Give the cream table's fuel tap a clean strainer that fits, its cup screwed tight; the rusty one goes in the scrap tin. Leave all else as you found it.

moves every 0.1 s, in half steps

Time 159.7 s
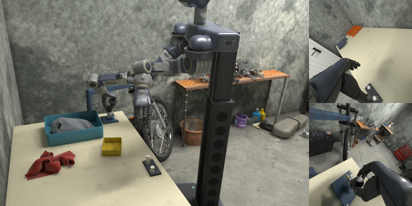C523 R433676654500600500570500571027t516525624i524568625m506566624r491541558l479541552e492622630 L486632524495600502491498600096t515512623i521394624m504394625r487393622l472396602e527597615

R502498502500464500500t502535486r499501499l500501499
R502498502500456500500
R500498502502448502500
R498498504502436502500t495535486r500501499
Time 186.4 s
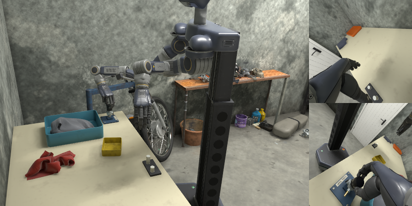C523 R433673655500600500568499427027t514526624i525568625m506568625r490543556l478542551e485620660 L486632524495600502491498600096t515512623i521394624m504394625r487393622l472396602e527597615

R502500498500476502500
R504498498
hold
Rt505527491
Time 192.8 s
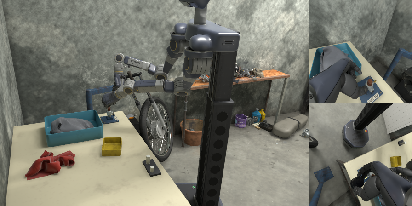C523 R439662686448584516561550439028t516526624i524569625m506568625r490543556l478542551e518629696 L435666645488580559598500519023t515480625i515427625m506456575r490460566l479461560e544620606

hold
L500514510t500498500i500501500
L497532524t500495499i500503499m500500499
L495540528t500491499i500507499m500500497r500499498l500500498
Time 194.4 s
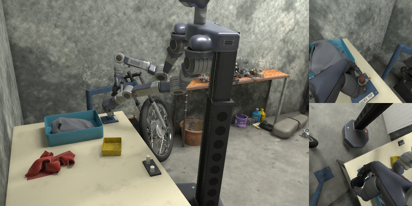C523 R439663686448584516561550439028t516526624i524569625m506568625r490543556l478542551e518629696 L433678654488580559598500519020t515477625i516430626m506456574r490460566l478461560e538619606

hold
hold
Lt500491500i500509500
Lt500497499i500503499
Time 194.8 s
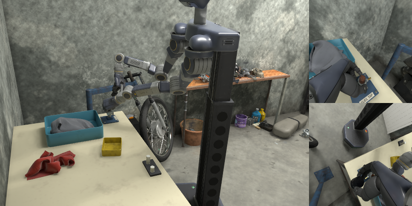C523 R439662686448584516561550439028t515526624i524569625m506568625r490543556l478542551e518629696 L433678654488580559598500519014t515473625i516434626m506456574r490460566l478461560e538619606

Lt500492498i500508498m500500499r500500499l501500499
Lt500496500i500505500m499500500r500501500l501500500
Lt500498501i500502501m500500501r500500501
Lt500502501i500496501m500500501
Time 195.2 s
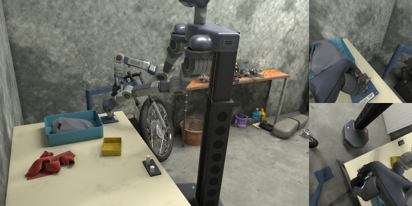C523 R439662686448584516561550439028t515526624i524569625m506568625r490543556l478542551e518629696 L433678654488580559598500519009t515470625i516437626m506457574r490460566l479461560e538619606

Lt500498499i500503499m500500499r500500499
Lt501489497i501512496m500500497r500500497l500500498
Lt501485496i502517495l500500497
Lm500500497r500500497
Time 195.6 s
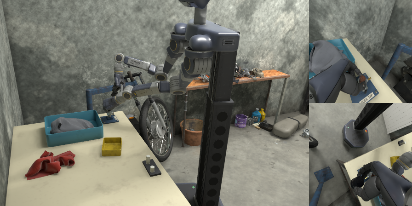C523 R439663686448584516561550439028t515526624i524569625m506568625r490543556l478542551e518629696 L433678654488580559598500519006t515468624i515439625m506456572r490460564l479461557e538619606

Lm500500497r500500497l501500497
Lm500500497r500500497
Lm500500497r500500497l501499498
Lm500500497r500500497l500500498
hold
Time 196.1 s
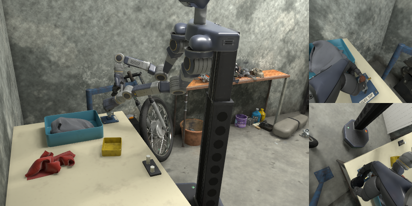C523 R439663686448584516561550439028t515526624i524569625m506568625r490543556l478542551e518629696 L433678654488580559598500519006t515468624i515439625m506456568r491460560l479460554e538619606

L504484498m500500497r500499497l500500498e502492508
L504460498e508486514
L507448484500498500500m500500497e518490511
L509454460500496500500m500499498r499499499l500499499e524502503
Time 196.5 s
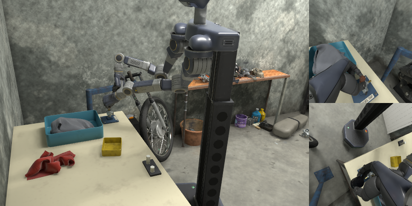C523 R439662687448584516561550439028t515526624i524569625m506568625r490543556l478542551e518629696 L434670651488580559598500521006t515468624i515439625m506456564r491459557l479460552e540617608

L514470436500492500500e530514495
L519488413498486500500e536522489
L521498399496482500500t502487496m500500499r500498499l500499499e539524483
L523500397496482498500e537524481
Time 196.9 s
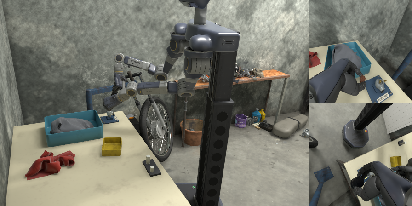C523 R439662686448584516561550439028t515526624i524569625m506568625r490543556l478542551e518629696 L437667632481581556595500531006t515468624i515439625m506455563r490458556l478459551e549621605

L523500397498482498500e531522481
L524500395498480498500
L522500395496480498500
L521502397496482498500
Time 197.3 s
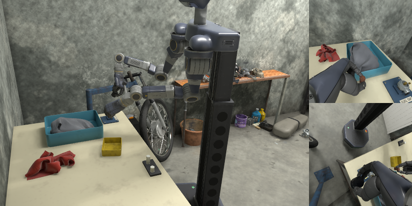C523 R439662686448584516561550439028t515526624i524569625m506568625r490543556l478542551e518629696 L441668608475582551589500545006t515468624i515439625m506455563r490457556l478458551e556626600

L523502397496482500500
L523500397498480498500
L521500397498480498500
L521502397496482498500
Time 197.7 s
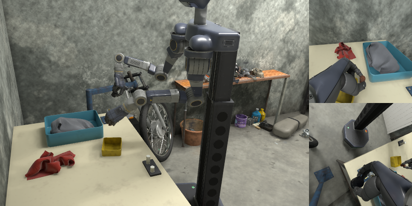C523 R439662686448584516561550439028t515526624i524569625m506568625r490543556l478542551e518629696 L446668585468584545581500558006t515468624i515439625m506455563r490457556l478458551e560630595

L521512401496482498500e502508490
L519530411498482498500e492490512
L514542436498484498500e483478529
L509544470498488498500e485480528
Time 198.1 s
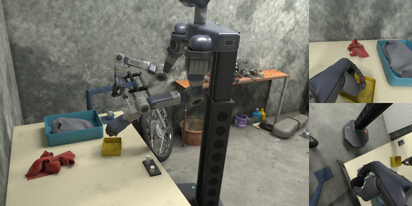C523 R439662686448584516561550439028t515526624i524569625m506568625r490543556l478542551e518628696 L449675568464585539574500568006t515468624i515439625m506455563r490457556l478458551e559629596

L504532492e491488516
L502514498498496500500e496494506
L504502498500498500500e500498502
hold
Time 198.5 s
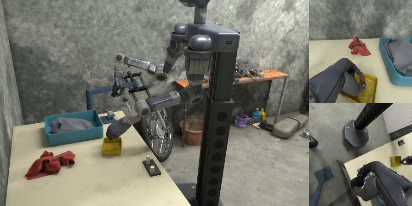C523 R439663686448584516561550439028t515526624i524569625m506568625r490543556l478542551e518628696 L449678568464585538572500569006t515468624i515439625m506455563r490457556l478458551e558628598

L502498498
L500510500
L500526500
L502540498
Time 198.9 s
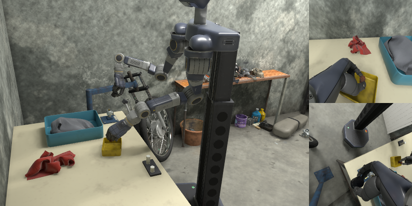C523 R439663686448584516561550439028t515526624i524569625m506568625r490543556l478542551e518628696 L449681568464585538572500569006t515468624i515439625m506455563r490457556l478458551e558629597

L502546498
L502542498
L502534498
L502522498
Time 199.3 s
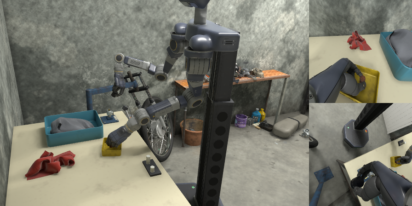C523 R439662686448584516561550439028t515526624i524569625m506568625r490543556l478542551e518628696 L449691568464585538572500569006t515468624i515439625m506455563r490457556l478458551e558631594

hold
L504502500
hold
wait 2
Lt501490497i502510497
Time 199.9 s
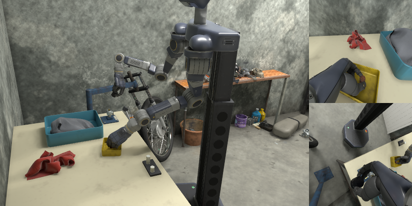C523 R439662686448584516561550439028t515526624i524569625m506568625r490543556l478542551e518628696 L449692568464585538572500569006t515468624i515439625m506455563r490457556l478458551e558631594

L500498498t500497499i500503499
Lt500501500i500499500
L502498498t500502500i499498500
Lt500503500i500497500
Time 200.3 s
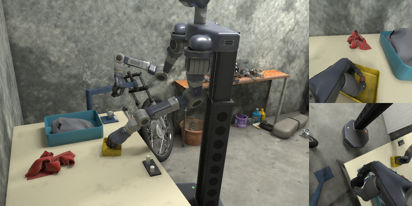C523 R439663686448584516561550439028t515526624i524569625m506568625r490543556l478542551e518628696 L449692568464585538572500569009t515470624i515437625m506455563r490457556l478458551e558631594

L502494498t500504500i500496500
L502474498500498500500t500504500i500496500m500501505r500502504l500501504
L504450498t500503500i500497500m500501506r500501504l500501503
L510434494m500499507r500502507l501502506
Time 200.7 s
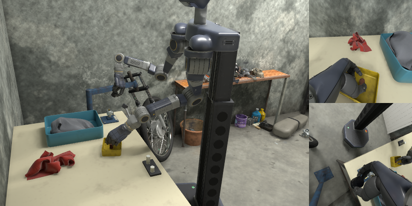C523 R439662686448584516561550439028t515526624i524569625m506568625r490543556l478542551e518628696 L449686568463585537571500570015t515474624i515432625m506456566r490459559l478459553e558629597

L518434489i500499500m500500507l500501503e501472532
L531454481500488500500r500500503l500500503
L539476473500476500500r500500502l500500502
L543490471500470500500m500500502r500500502
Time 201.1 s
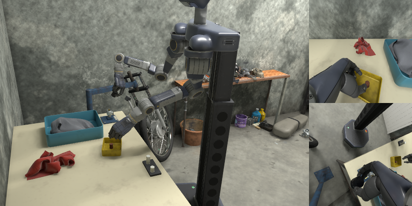C523 R439662686448584516561550439028t515526624i524569625m506568625r490543556l478542551e518628696 L455676564460585534565500576016t515474624i515431625m507456573r490459564l478460558e559621605

L547498472500466500500
L547500472500466500500r500500501l501500501
L545498471500464500500r500500501
L545498471500464500500
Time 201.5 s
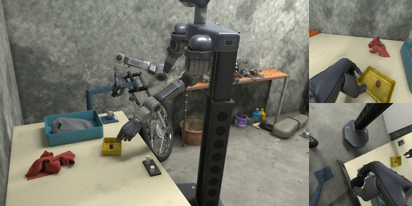C523 R439662686448584516561550439028t515526624i524569625m506568625r490543556l478542551e518628696 L463675558453585524546500589016t515474624i515431625m507456574r490459565l479461559e557606616

L545498473500466500500
L545498473500466500500
L545498471500464500500
L545498471500464500500
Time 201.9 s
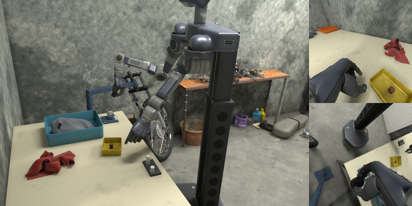C523 R439662686448584516561550439028t515526624i524569625m506568625r490543556l478542551e518628696 L474675551448585509517500599016t515474624i515431625m507456574r490459566l479461559e548590622

L541498473500468500500
L531498479500476500500
L525498485500482500500e474476499
L520498487500484500500e488488500
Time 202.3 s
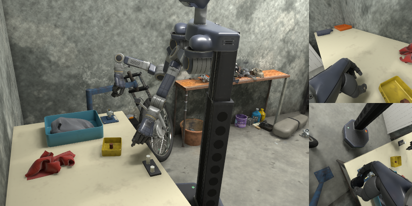C523 R439663686448584516561550439028t515526624i524569625m506568625r490543556l478542551e518628696 L481674546447585498497500600016t515474624i515431625m507456574r490459566l479461559e539581622

L520498487500484500500e504500500
L525500485500482498500e508504500
Rt502525492m499487495 L535502481500474498500
L541500475500468500500e492494500
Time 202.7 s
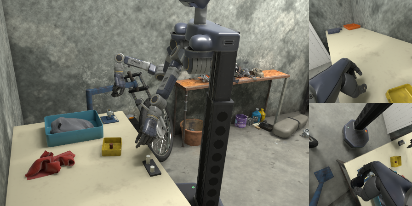C523 R439662686448584516561550439028t515526624i524569625m506568625r490543556l478542551e518628696 L486674543449585490481500598016t515474624i515431625m507456574r490459566l479461559e540581623

L543498471500466500500e492496500
L543498471502466500500e488498498
L543498471502464500500e482496497
L543498471500464498500e480500495
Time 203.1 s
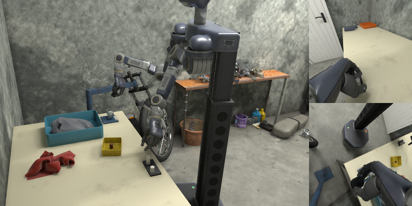C523 R439663686448584516561550439027t515526624i524569625m505568624r490543556l478542551e518629696 L496674536453585477456500590016t515474624i515431625m507456574r490459566l479461559e537580622

L541498473500466498500e478502493
L541500471500466500500
L541504469500464500500
L539510469500464500500e464516487
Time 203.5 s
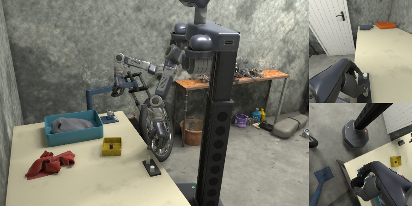C523 R439662686448584516561550439027t515526624i524569625m505568624r490543556l478542551e518628696 L505674530461586466433500575016t515474624i515431625m507456574r490459566l479461559e531580621

L529520471500468500500e470530485
L519526475500472500500e467530483
L509524482500478500500e469524483
L500518490500486500500e478516487
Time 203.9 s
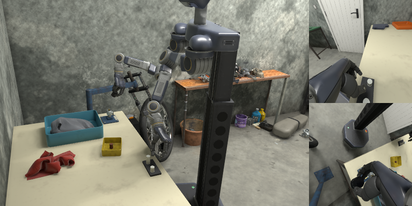C523 R439663686448584516561550439027t515526624i524569625m505568624r490543556l478542551e518629696 L509679524470585458419500558016t515474624i515431625m507456574r490459566l479461559e524586617

L498508496500494500500e490508494
Le494502496
hold
hold
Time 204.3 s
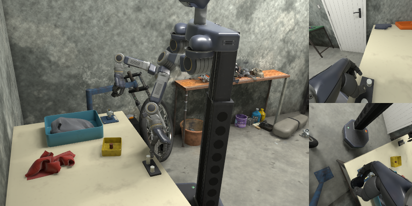C523 R439662686448584516561550439027t515526624i524569625m505568624r490543556l478542551e518629696 L509680524471585457417500556016t515474624i515431625m507456574r490459566l479461559e523587616

hold
L502500498
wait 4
L502500500
L502502500
hold
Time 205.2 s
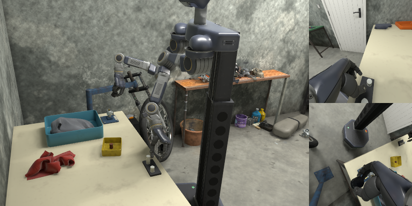C523 R439662686448584516561550439027t515526624i524569625m505568624r490543556l478542551e518629696 L509680524471585457417500556016t515474624i515431625m507456574r490459566l479461559e523587616

hold
L496516490t501503500i500498500
L491532482
L487538476t500502500
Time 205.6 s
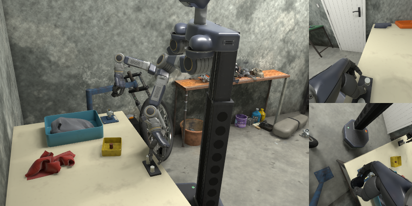C523 R439662687448584516561550439027t515526624i524569625m505568624r490543556l478542551e518629696 L508684522471585457417500556019t515477624i515430625m507456574r490459566l479461559e521591615

L487538476
L491534482
L494526488
L498512492
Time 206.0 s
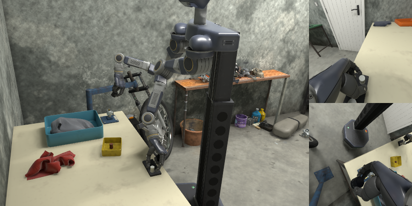C523 R439662686448584516561550439027t515526624i524569625m505568624r490543556l478542551e518629696 L505692518471585457417500556020t515477624i515429625m507456575r490459566l479461559e518598610

L502502496
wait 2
Lt500496500i500504500
Rt501525492m501488495 Lt500488500i500512500
Lt500496500i500506500
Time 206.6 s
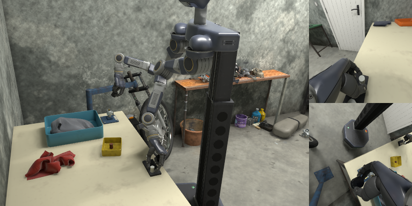C523 R439663686448584516561550439027t515526624i524569625m505568624r490543556l478542551e518629696 L505692518471585457417500556016t515475624i515431626m507456575r490459566l479461559e518598610

Lt501495499i501506498m500500499r500500499
Lt501490497i502510496m500500497r500500497l500500498
Lt501485496i502513496
Lm500500497r500500497l501500497
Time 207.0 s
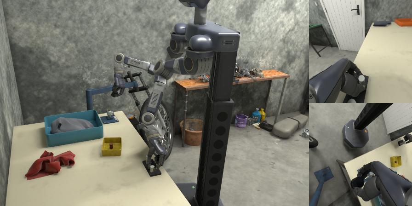C523 R439662686448584516561550439028t514525624i524568625m506568624r490543556l478542551e518629696 L505692518471585457417500556006t515468624i516439624m507456572r490459564l479460558e518598610

Lm500500497r500500497
Lm500500497r500500497l501500498
Lm500500497r500500497l500500498
Lm500500497r500500497l500500498
Le504504500
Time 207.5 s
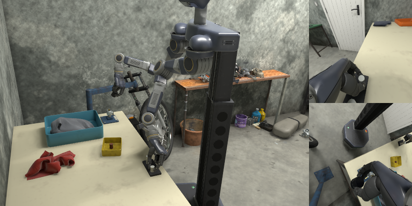C523 R439662686448584516561550439028t514525624i524568625m506568624r490543556l478542551e518629696 L505692518471585457417500556006t515468624i516439625m507456568r490460560l479460554e518598610

Rt503526492 Lm500500497r500499497l500499498e520514505
Le534524507
Lt502488496m500500497l500499498e540530505
Lm500499498r499499499l500499499e542530503
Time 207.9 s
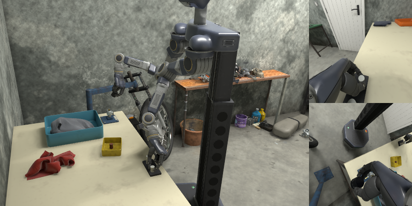C523 R439663686448584516561550439028t514525624i524568625m506568624r490543556l478542551e518629696 L505692518471585457417500556006t515468624i516439625m507456564r491459557l479459552e524602611

L502480498e530510507
L500454500e506478512
L494442512i502513496m500500499r500498499e503460520
L485442528e521464523
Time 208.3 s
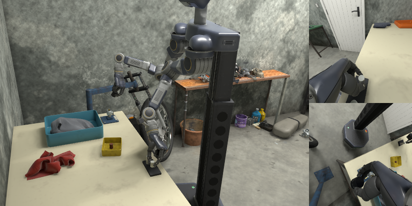C523 R439662686448584516561550439028t514525624i524568625m506568624r490543556l478542551e518628696 L504683519471586457417500556006t515467623i516438625m507455563r490458556l478459551e528599615

L476458547500512500500e545472526
Rt504526491 L468478565500526500500e563478526
L464488573500534500500e569482522
L461492575500536500500e567486516
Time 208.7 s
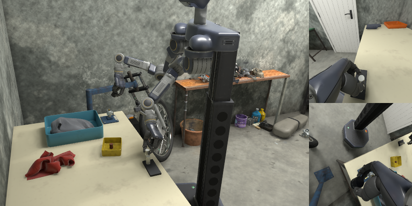C523 R439663686448584516561550439028t515525624i524568625m506568624r490543556l478542551e518629696 L497677533465586463428500569006t515468624i516439625m507455562r490457556l478459551e541594620

L461494577500536500500e564490510
L459494577500536500500e554488508
L459494577500536500500e542486505
L459494579502538502500
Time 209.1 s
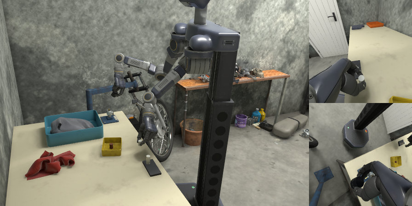C523 R439663686448584516561550439028t516525624i524568625m506568624r490543556l478542551e518629696 L488676551456586474450501586006t515468624i516439625m507455562r490457556l478459551e553591622

L459494577502538502500
L459492577500536500500
L459492577500536500500
L459492577500536500500
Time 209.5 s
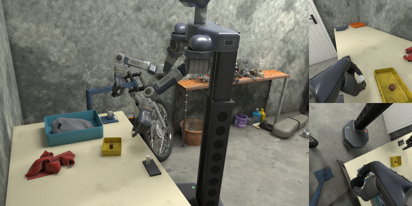C523 R439662686448584516561550439028t516525624i524568625m506568624r490543556l478542551e518628696 L478674570450586488476500597006t515468624i516439625m507455562r490457556l478459551e560590622

L459494577500536500500
L459494577500536502500
L459492575502536502500
L459492575502538500500
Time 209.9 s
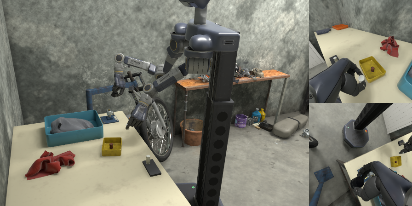C523 R439663686448584516561550439028t516525624i524568625m506568624r490543556l478542551e518628696 L468673588448586502504500600006t515468624i516439625m507455562r490457556l478459551e562589621

L457492575500538500500
L457492577500536500500
L459492577500536500500
L457492577502536502500
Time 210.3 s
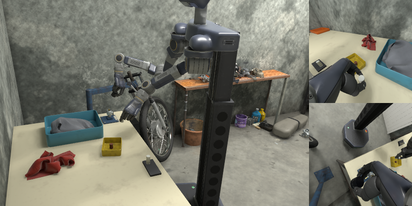C523 R439663686448584516561550439028t516525624i524568625m506568624r490543556l478542551e518628696 L459671606452586516532500595006t515468624i516439625m507455562r490457556l478459551e560589622

L457492577502536502500
L457490575500536500500
L457490577500536500500
L457492577502538500500
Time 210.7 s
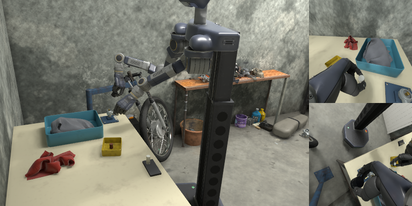C523 R439662686448584516561550439028t516525624i524568625m506568624r490543556l478542551e518628696 L450670622457586527554500584006t515468624i516439625m507455562r490457556l478459551e553587623

L457492577502538500500e462502499
L457492575500536502500t503488497i501512496e458504497
L460492573500534502500e448496496
L462492569502532500500e442492494
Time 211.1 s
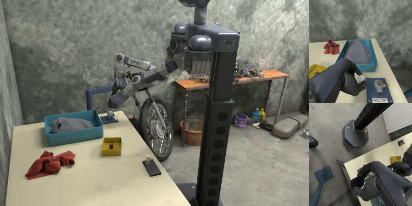C523 R439663686448584516561550439028t516525624i524568625m506568624r490543556l478542551e518629696 L441668640466586538575500566006t516468624i516439625m507455562r490457556l478459551e543587622

L468500559502528500500
L474508547502524500500
L485520530500520500500t499489497
L494526514500516502500t499490497i502511496
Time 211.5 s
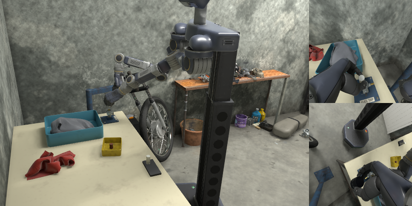C523 R439663686448584516561550439028t516525624i524568625m506568624r490543556l478542551e518629696 L433670653476586545588500547006t517468624i515439625m507455562r490457556l478459551e533587620

L498520504502510500500
L500506500502504500500t499494498i501506498
L502500498t499496499i500504499m500500501r500500501
Lm500500502r500501501l500500501
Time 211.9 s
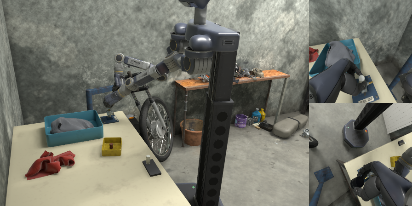C523 R439662686448584516561550439028t516525624i524568625m506568624r490543556l478542551e518629696 L433673654478586547590500543007t516469624i516439625m507455562r490457556l478459551e531589619

Lr500501501
Lt500495499r500501501
hold
hold
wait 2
